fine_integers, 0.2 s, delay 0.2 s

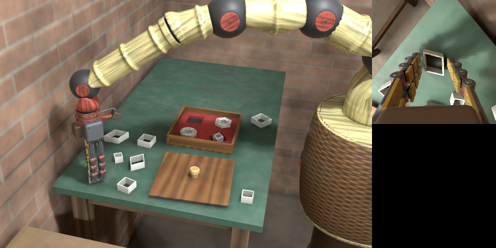R 775 306 835, 0 -1 -100, 79 -61 0, 50. Base. Camera 154 1202 1601, 30 -81 -50, -93 -36 2
77466,30617,83471,28149,13819,-59,5042,0,0,0

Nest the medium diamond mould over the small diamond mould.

77413,30686,83440,28146,13819,-68,3139,16,-1,0
